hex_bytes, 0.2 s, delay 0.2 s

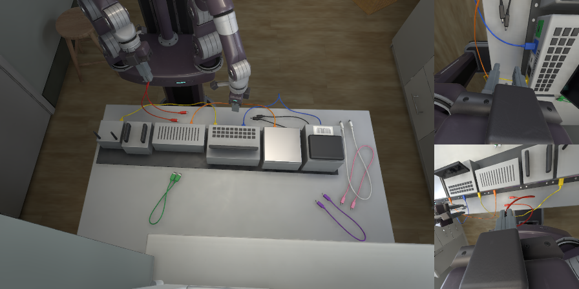R -264 857 650, 24 92 -30, -97 26 1, 3. L 57 1023 632, 0 100 0, -22 0 -98, 30. Base. Camera 1139, -2 91 41, 100 2 0

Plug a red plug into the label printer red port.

7FE9CC8DB73876F7FDFEC800800800800800800AD0800800800
